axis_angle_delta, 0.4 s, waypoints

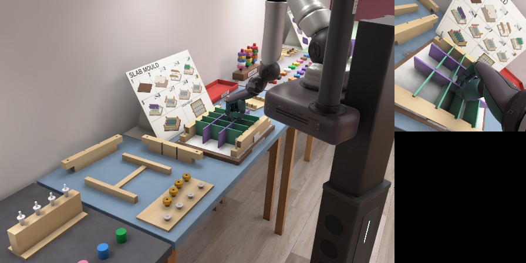R 416 15 930, -4 4 -100, 91 42 -2, 3, tips 15 36 125, 21 55 125, 4 54 124, -10 40 66, -21 39 60. Base. Camera -552 928 1524, 72 -54 -44, -60 -80 1

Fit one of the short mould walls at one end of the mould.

position: 0.0 0.1 3.1; gripper: 0.9; thumb: 0.0 -0.2 0.0; index: 0.2 0.4 0.1; middle: 0.1 0.4 0.2; ring: 0.1 0.0 0.0; little: 0.0 -0.1 0.0
base: 0.0 0.0 0.0
